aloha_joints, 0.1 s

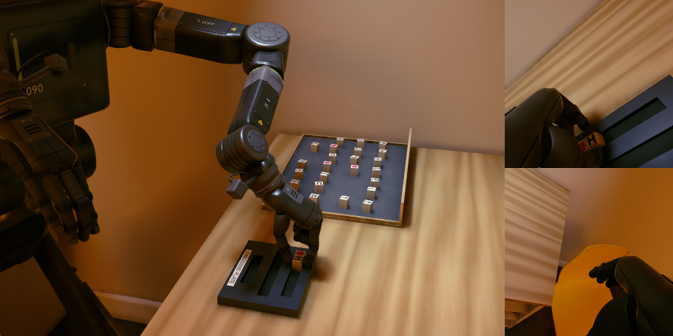R joints 81 68 -66 131 -116 86 -119, 413 -252 244, 0 0 -100, 100 0 0, 96, tips 15 -12 123, 21 106 124, 4 106 125, -13 107 122, -28 104 102. L joints 83 27 -107 92 41 -74 101, 548 131 33, 1 2 -100, -93 -36 -1, 7, tips 15 -31 124, 15 -62 126, 6 -45 63, -10 -42 56, -22 -41 51. Torso joints 307. Base. Camera 1027 -663 619, -54 74 -41, 81 59 0
[1.446, 0.478, -1.860, 1.599, 0.720, -1.285, 1.765, 0.08, 0.015, -0.031, 0.124, 0.015, -0.062, 0.126, 0.006, -0.045, 0.063, -0.010, -0.042, 0.056, -0.022, -0.041, 0.051, 1.411, 1.182, -1.146, 2.292, -2.028, 1.496, -2.081, 1.00, 0.015, -0.012, 0.123, 0.021, 0.106, 0.124, 0.004, 0.106, 0.125, -0.013, 0.107, 0.122, -0.028, 0.104, 0.102, 0.307, 0.000, 0.000, 0.000]

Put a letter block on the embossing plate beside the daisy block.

[1.453, 0.483, -1.856, 1.614, 0.726, -1.297, 1.765, 0.11, 0.015, -0.028, 0.124, 0.014, -0.065, 0.126, 0.006, -0.045, 0.063, -0.010, -0.041, 0.056, -0.021, -0.041, 0.052, 1.412, 1.182, -1.145, 2.293, -2.028, 1.496, -2.080, 1.00, 0.015, -0.012, 0.123, 0.021, 0.106, 0.124, 0.004, 0.106, 0.125, -0.013, 0.107, 0.122, -0.028, 0.104, 0.102, 0.307, 0.000, 0.000, 0.000]
